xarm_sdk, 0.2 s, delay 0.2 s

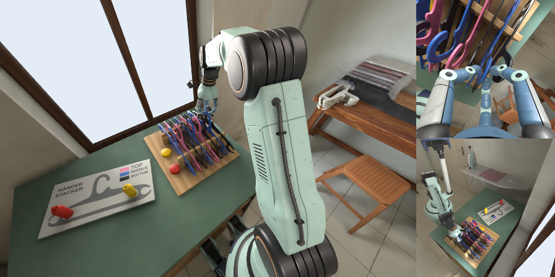R 510 -184 198, 4 6 -100, -2 -100 -6, 19, tips 0 -19 146, 14 9 146, -14 8 146. Base. Camera 40 163 668, 52 -40 -75, -61 -80 0
arm.set_servo_cartesian([510.3, -183.8, 198.0, -176.6, -2.3, -1.2])
arm.set_gripper_position(111)
arm.move_thumb(0.0, -19.4, 146.0)
arm.move_index(14.2, 8.6, 145.9)
arm.move_middle(-13.6, 8.4, 145.9)
base.move(0.0, 0.0, 0.0)

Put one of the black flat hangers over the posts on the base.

arm.set_servo_cartesian([510.8, -184.2, 222.5, -177.2, -2.2, 6.7])
arm.set_gripper_position(114)
arm.move_thumb(0.0, -17.6, 146.9)
arm.move_index(15.5, 8.7, 146.4)
arm.move_middle(-15.0, 8.6, 146.3)
base.move(0.0, 0.3, 0.0)
